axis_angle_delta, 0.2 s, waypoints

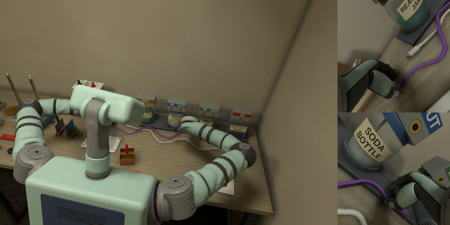R 671 -253 32, 23 -16 -96, 96 -13 25, 22, tips 13 24 104, 20 59 105, 5 58 105. L 602 194 22, -6 12 -99, -100 -4 6, 25, tips 13 -22 104, 20 -59 105, 5 -59 105. Base. Camera -234 -238 850, 77 11 -62, 20 -98 7

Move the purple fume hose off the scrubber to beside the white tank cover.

right position: 0.0 0.1 -1.2; rotation: -0.09 -0.95 -0.29 0.3; gripper: 2.2; thumb: 0.0 -0.3 0.0; index: 0.0 -0.2 0.0; middle: 0.0 -0.2 0.0
left position: -0.1 -0.1 -1.3; rotation: -0.57 -0.51 -0.65 0.1; gripper: 2.7; thumb: 0.0 0.2 0.0; index: 0.0 0.0 0.0; middle: 0.0 0.0 0.1
base: 0.0 0.0 0.0
